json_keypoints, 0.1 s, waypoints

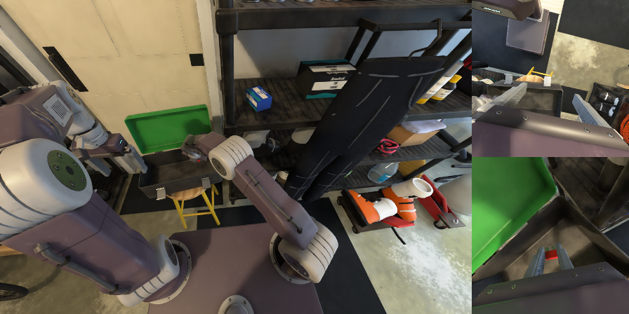R 558 142 770, 47 9 -88, -27 -93 -24, 28. L 345 333 1000, 0 0 -100, 0 100 0, 110. Head -6 52. Camera 16 -6 1445, 61 -7 -79, -10 -99 0
{"right": {"points": [501.4, 131.2, 875.7, 564.1, 164.4, 776.0, 551.4, 119.9, 764.6]}, "left": {"points": [344.9, 333.5, 1120.3, 344.7, 398.4, 1000.3, 344.7, 268.4, 1000.4]}, "head": [-0.105, 0.907]}

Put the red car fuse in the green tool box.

{"right": {"points": [504.0, 134.3, 870.4, 564.8, 163.3, 769.2, 556.2, 127.3, 760.9]}, "left": {"points": [344.9, 333.4, 1120.3, 344.8, 398.4, 1000.3, 344.7, 268.4, 1000.3]}, "head": [-0.101, 0.907]}
